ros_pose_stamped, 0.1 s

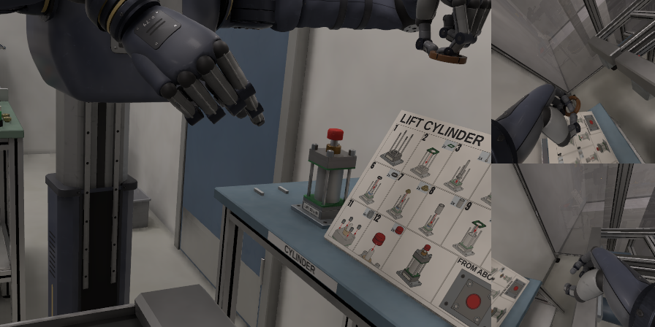R 492 -65 330, 12 70 -70, 99 -17 0, 11, tips 15 28 124, 15 65 125, 6 43 74, -10 40 66, -21 39 60. L 471 265 387, 0 0 -100, -99 17 0, 0, tips 18 -36 106, 19 -55 108, 6 -44 64, -10 -42 58, -22 -41 53. Base. Camera 952 -396 427, -78 57 -26, 57 82 9
right_pose: {position: {x: 0.4923, y: -0.0647, z: 0.3299}, orientation: {x: -0.705, y: -0.596, z: -0.294, w: 0.248}}
right_gripper: {position: 0.0112}
right_thumb: {thumb_x: 0.0147, thumb_y: 0.0279, thumb_z: 0.1244}
right_index: {index_x: 0.0150, index_y: 0.0651, index_z: 0.1250}
right_middle: {middle_x: 0.0062, middle_y: 0.0432, middle_z: 0.0739}
right_ring: {ring_x: -0.0096, ring_y: 0.0401, ring_z: 0.0657}
right_little: {little_x: -0.0209, little_y: 0.0392, little_z: 0.0595}
left_pose: {position: {x: 0.4712, y: 0.2647, z: 0.3866}, orientation: {x: 0.645, y: -0.764, z: 0.000, w: 0.001}}
left_gripper: {position: 0.0000}
left_thumb: {thumb_x: 0.0179, thumb_y: -0.0365, thumb_z: 0.1058}
left_index: {index_x: 0.0188, index_y: -0.0546, index_z: 0.1077}
left_middle: {middle_x: 0.0064, middle_y: -0.0443, middle_z: 0.0640}
left_ring: {ring_x: -0.0102, ring_y: -0.0417, ring_z: 0.0576}
left_little: {little_x: -0.0215, little_y: -0.0410, little_z: 0.0525}
base: {forward: 0.0000, left: 0.0000, turn_left: 0.000}

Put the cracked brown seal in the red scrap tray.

right_pose: {position: {x: 0.4944, y: -0.0637, z: 0.3289}, orientation: {x: -0.705, y: -0.596, z: -0.293, w: 0.248}}
right_gripper: {position: 0.0115}
right_thumb: {thumb_x: 0.0148, thumb_y: 0.0278, thumb_z: 0.1244}
right_index: {index_x: 0.0149, index_y: 0.0650, index_z: 0.1250}
right_middle: {middle_x: 0.0066, middle_y: 0.0434, middle_z: 0.0735}
right_little: {little_x: -0.0216, little_y: 0.0393, little_z: 0.0595}
left_pose: {position: {x: 0.4733, y: 0.2658, z: 0.3855}, orientation: {x: 0.645, y: -0.764, z: -0.001, w: 0.002}}
left_gripper: {position: 0.0003}
left_thumb: {thumb_x: 0.0182, thumb_y: -0.0392, thumb_z: 0.1040}
left_index: {index_x: 0.0196, index_y: -0.0514, index_z: 0.1061}
left_middle: {middle_x: 0.0064, middle_y: -0.0443, middle_z: 0.0646}
left_ring: {ring_x: -0.0104, ring_y: -0.0420, ring_z: 0.0574}
left_little: {little_x: -0.0210, little_y: -0.0410, little_z: 0.0524}
base: {forward: 0.0002, left: 0.0000, turn_left: 0.000}
